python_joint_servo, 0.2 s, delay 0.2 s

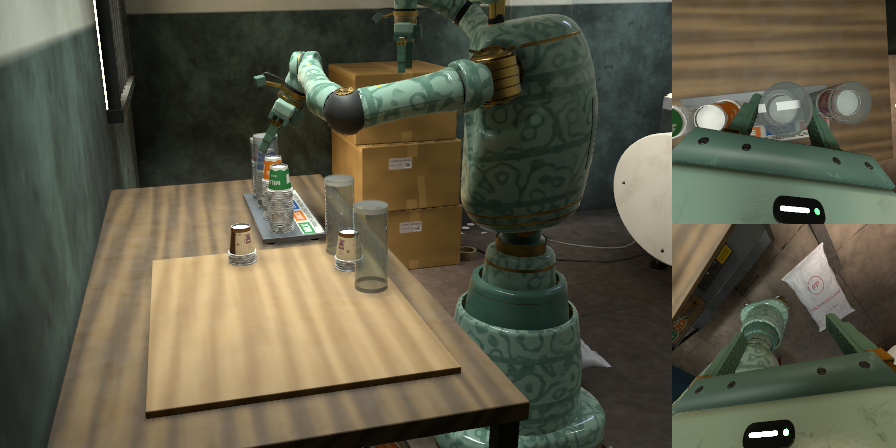R joints 146 63 -103 126 -100 125 -159, 350 -264 327, 0 0 -100, 0 -100 0, 110. L joints 88 31 -71 96 89 -114 106, 619 164 179, 49 10 -87, 18 -98 0, 61. Torso joints 274. Base. Camera 22 1720 519, 25 -92 -31, -97 -26 -2
right.servo_j([2.548, 1.093, -1.801, 2.205, -1.753, 2.176, -2.782])
right.gripper.move(0.110)
left.servo_j([1.528, 0.547, -1.246, 1.680, 1.558, -1.985, 1.852])
left.gripper.move(0.061)
torso.move(0.274)
base.move(0.000, 0.000, 0.000)

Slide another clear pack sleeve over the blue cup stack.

right.servo_j([2.547, 1.092, -1.802, 2.203, -1.753, 2.175, -2.783])
left.servo_j([1.483, 0.550, -1.254, 1.684, 1.492, -1.938, 1.838])
left.gripper.move(0.058)
